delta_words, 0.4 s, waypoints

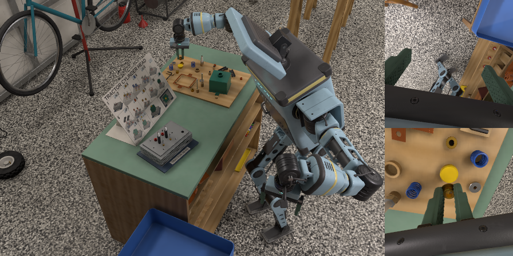R -119 1312 1941, -1 100 0, -100 -1 5, 16. L 265 1141 755, 0 100 0, -91 0 41, 110. Base. Camera 1399, -3 70 71, 100 4 0

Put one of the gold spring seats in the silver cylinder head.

R left 13 up 36 near 145 ccw 10 close 8 L right 0 B500500500
